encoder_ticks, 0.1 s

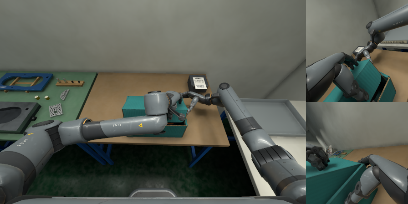R joints 24 32 -14 67 106 -71 -13, 567 -156 120, -41 80 -44, 89 46 1, 96, tips 17 -13 122, 29 107 123, 6 107 125, -18 107 121. L joints 43 31 -69 117 13 -69 66, 480 -100 206, 8 -15 -98, -88 45 -14, 80, tips 18 3 123, 28 -94 124, 6 -92 124, -17 -93 121. Torso joints 762. Base. Head 0 52. Camera 124 0 710, 62 0 -79, 0 -100 0
2321,2412,1892,2811,3251,1236,1894,96,17,-13,122,29,107,123,6,107,125,-18,107,121,2534,2406,1258,3382,2196,1267,2798,80,18,3,123,28,-94,124,6,-92,124,-17,-93,121,762,0,0,2048,2049,2639

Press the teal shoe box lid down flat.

2322,2412,1892,2808,3252,1235,1894,96,17,-12,122,29,107,123,6,107,125,-18,107,121,2527,2405,1253,3365,2183,1286,2797,65,15,-3,124,28,-92,124,6,-93,124,-17,-93,121,762,0,0,2048,2049,2639
